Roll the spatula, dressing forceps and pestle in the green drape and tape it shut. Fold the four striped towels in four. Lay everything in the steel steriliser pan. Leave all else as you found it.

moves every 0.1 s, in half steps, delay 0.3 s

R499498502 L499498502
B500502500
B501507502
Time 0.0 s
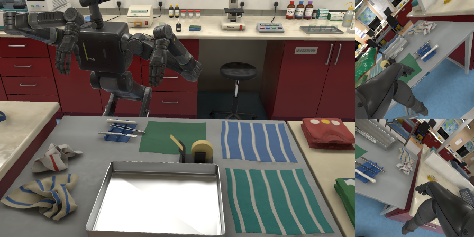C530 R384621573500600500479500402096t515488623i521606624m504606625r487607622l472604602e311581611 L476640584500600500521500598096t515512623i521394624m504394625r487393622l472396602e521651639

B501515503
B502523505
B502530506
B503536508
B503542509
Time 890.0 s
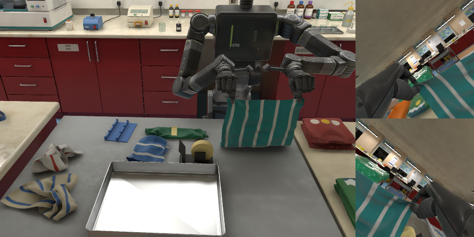C530 R551623491497568427497427432000t515542623i517555624m506545563r490543556l478542551e510654591 L611622490497569427503573568000t517460624i517446624m507455563r490457556l478458551e687617571

R499528486503500499500 L499528486503500499500e494504499
R498532487 L498530487503500499500e494504499
R497530489503500499500 L499530490503500499500e496508500
R499534495 L499534495e495512501
R498532499 L498532499502500501500
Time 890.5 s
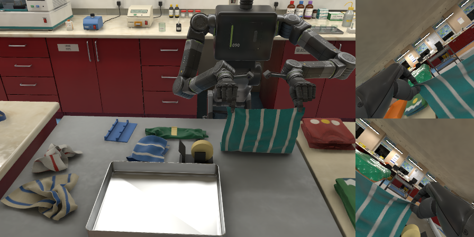C530 R551630486497571430497430429000t515542623i517555624m506545563r490543556l478542551e510654590 L611629485497571430503570571000t517460624i517446624m507455563r490457556l478458551e686619570

R499532502 L499530502
R500530504 L500530504
R500532507 L500530507
R499532509 L500530507
R499528509e504512516 L499528509
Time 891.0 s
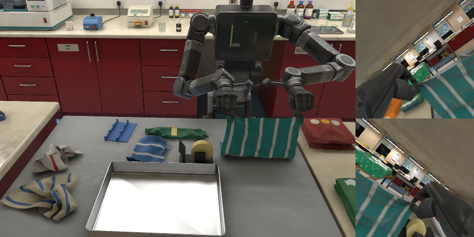C530 R551638484497572431497430428000t515542623i517555624m506545563r490543556l478542551e511656593 L611637483497572431503569572000t517460624i517446624m507455563r490457556l478458551e684621571

R499522509e505512515 L499524509
R499514509500500500500e505508512 L499518509
R498510508e501506510 L500512507
R500506504
hold
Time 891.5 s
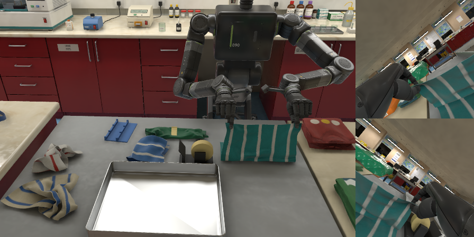C530 R551646486497572431497430428000t515542623i517555624m506545563r490543556l478542551e511659597 L611644485497572431503569572000t517460624i517446624m507455563r490457556l478458551e684625573

R499498502
hold
hold
hold
hold
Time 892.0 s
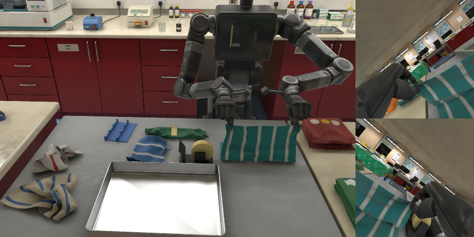C530 R551648487497572431497431428000t515542623i517555624m506545563r490543556l478542551e512660599 L611646485497572431503569572000t517460624i517446624m507455563r490457556l478458551e684626573

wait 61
R500502504 L499502506
R500506507 L499506509
R500510512 L499512513
R501514514 L499516513
R499520518 L499520518
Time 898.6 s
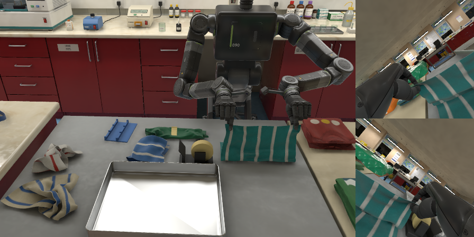C530 R551648487497572431497431428000t515542623i517555624m506545563r490543556l478542551e511660599 L611647486497572431503569572000t517460624i517446624m507455563r490457556l478458551e684627574

R500522521 L498524520e502508508
R500524521 L499526522
R501526522 L499526522
R501528522 L499528522
R501526522 L499528522
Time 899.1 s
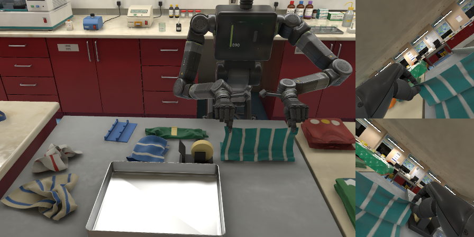C530 R551653491497572431497431428000t515542623i517555624m506545563r490543556l478542551e511662603 L611652489497572431503569572000t517460624i517446624m507455563r490457556l478458551e685629575

R501524522 L499528522
R499524522 L500526523
R499526522e505512528 L501526522
R499526522e505512528 L501528522
R501526522e506510526 L501528522
